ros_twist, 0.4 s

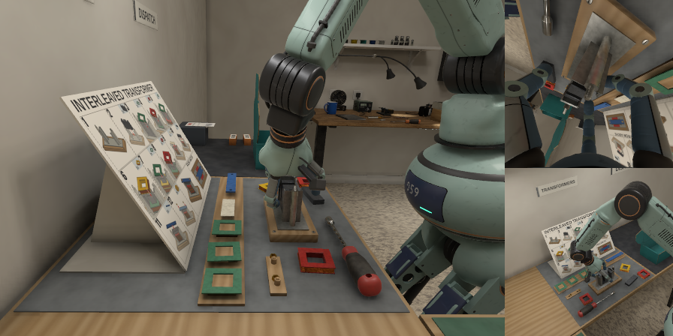R 429 80 70, -11 -49 -86, 99 -13 -5, 69, tips 0 -67 147, 26 15 146, -26 15 146. Base. Camera 575 658 311, -13 -94 -31, -99 13 3

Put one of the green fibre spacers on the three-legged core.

twist: {linear: {x: 0.129, y: 0.040, z: 0.097}, angular: {x: 0.44, y: -0.12, z: 0.02}}
gripper: {position: 0.071}
thumb: {thumb_x: 0.000, thumb_y: -0.004, thumb_z: 0.000}
index: {index_x: 0.000, index_y: 0.000, index_z: 0.000}
middle: {middle_x: 0.000, middle_y: 0.000, middle_z: 0.000}
cmd_vel: {linear: {x: 0.000, y: 0.000}, angular: {z: 0.000}}
